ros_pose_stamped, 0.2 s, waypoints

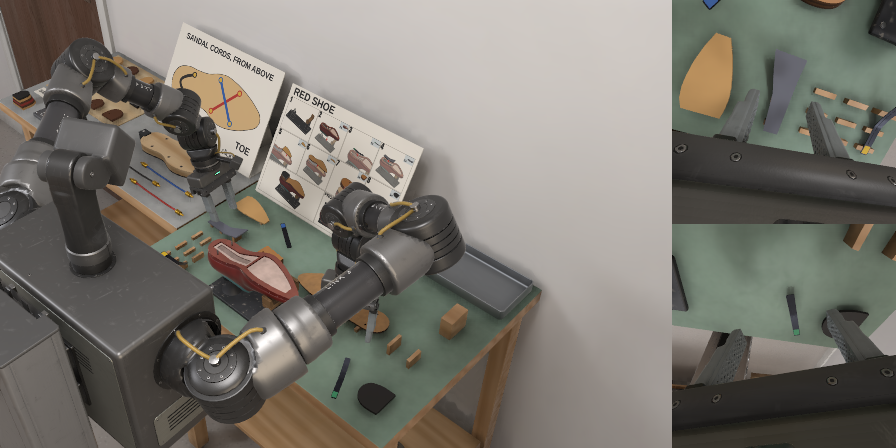R 452 -175 892, -23 -8 -97, 40 -91 -2, 89. L 573 306 872, 2 -29 -96, -100 -5 0, 52. Camera -370 -816 2063, 59 48 -65, 64 -77 1
right_pose: {position: {x: 0.4521, y: -0.1749, z: 0.8922}, orientation: {x: 0.970, y: 0.207, z: -0.124, w: 0.014}}
right_gripper: {position: 0.0885}
left_pose: {position: {x: 0.5726, y: 0.3058, z: 0.8725}, orientation: {x: 0.718, y: -0.680, z: 0.106, w: 0.101}}
left_gripper: {position: 0.0524}

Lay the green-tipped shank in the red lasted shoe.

right_pose: {position: {x: 0.4522, y: -0.1838, z: 0.8757}, orientation: {x: 0.973, y: 0.189, z: -0.128, w: 0.024}}
left_pose: {position: {x: 0.5723, y: 0.3059, z: 0.8727}, orientation: {x: 0.718, y: -0.680, z: 0.106, w: 0.101}}
